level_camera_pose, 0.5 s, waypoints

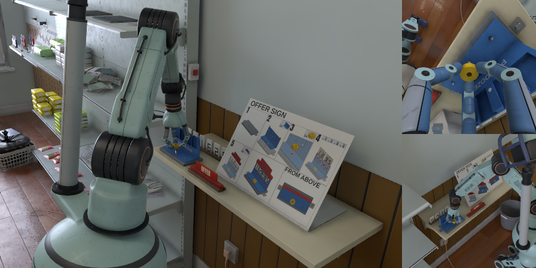R -77 614 1366, 6 100 6, 72 -8 68, 23, tips 0 -20 146, 18 10 146, -16 9 146. Base. Camera 1527, 1 38 92, 100 -3 0
R481654592506600506572492568023t500500500i500500500m500500500 B500500500

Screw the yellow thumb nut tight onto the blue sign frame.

R481656592506600506572492568008t500509496i486493493m512493494
